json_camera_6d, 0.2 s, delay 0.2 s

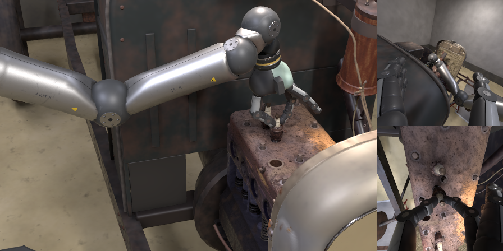R 195 -13 1285, 22 79 57, 92 -36 15, 6, tips 0 -12 143, 23 90 139, 0 12 146, -23 89 139. L -150 -445 1270, 73 44 -52, -66 26 -70, 126, tips 0 76 145, 23 -74 147, 0 -74 147, -23 -74 147. Camera 782, -1 -85 -53
{"right": {"position": [0.195, -0.013, 1.285], "rotation": [-0.319, -0.491, 0.811, 0.922, -0.359, 0.145], "gripper": 0.006, "thumb": [0.000, -0.012, 0.143], "index": [0.023, 0.090, 0.139], "middle": [0.000, 0.012, 0.146], "ring": [-0.023, 0.089, 0.139]}, "left": {"position": [-0.150, -0.445, 1.270], "rotation": [0.175, -0.858, -0.483, -0.664, 0.260, -0.701], "gripper": 0.126, "thumb": [0.000, 0.076, 0.145], "index": [0.023, -0.074, 0.147], "middle": [0.000, -0.074, 0.147], "ring": [-0.023, -0.074, 0.147]}}

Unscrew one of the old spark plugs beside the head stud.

{"right": {"position": [0.194, -0.014, 1.285], "rotation": [-0.897, -0.067, 0.436, 0.384, -0.606, 0.697], "gripper": 0.000, "thumb": [0.000, 0.006, 0.134], "index": [0.023, 0.087, 0.141], "middle": [0.000, -0.020, 0.127], "ring": [-0.023, 0.081, 0.144]}, "left": {"position": [-0.150, -0.446, 1.270], "rotation": [0.175, -0.858, -0.483, -0.664, 0.260, -0.701], "gripper": 0.126, "thumb": [0.000, 0.076, 0.145], "index": [0.023, -0.074, 0.147], "middle": [0.000, -0.074, 0.147], "ring": [-0.023, -0.074, 0.147]}}
